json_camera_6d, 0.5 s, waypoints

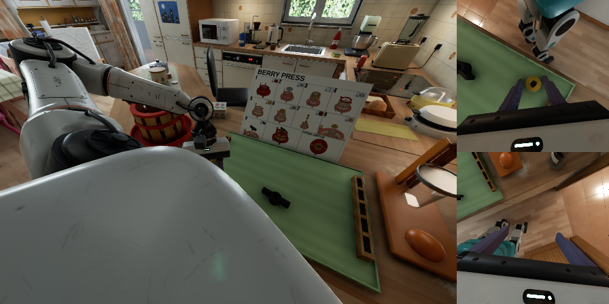R 369 215 -44, 0 72 70, 53 59 -61, 128. L -54 122 513, 6 91 41, -98 13 -14, 53. Base. Head 58 44. Camera 471, 0 -72 -69
{"right": {"position": [0.369, 0.215, -0.044], "rotation": [0.847, -0.370, 0.381, 0.531, 0.589, -0.609], "gripper": 0.128}, "left": {"position": [-0.054, 0.122, 0.513], "rotation": [0.183, 0.390, -0.903, -0.981, 0.132, -0.142], "gripper": 0.053}, "base": [0.000, 0.000, 0.000], "head": [1.010, 0.768]}

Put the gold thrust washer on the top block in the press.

{"right": {"position": [0.369, 0.215, -0.044], "rotation": [0.847, -0.370, 0.381, 0.531, 0.589, -0.609], "gripper": 0.128}, "left": {"position": [-0.055, 0.122, 0.514], "rotation": [0.182, 0.398, -0.899, -0.981, 0.133, -0.140], "gripper": 0.030}, "base": [0.000, 0.000, 0.000], "head": [1.008, 0.768]}
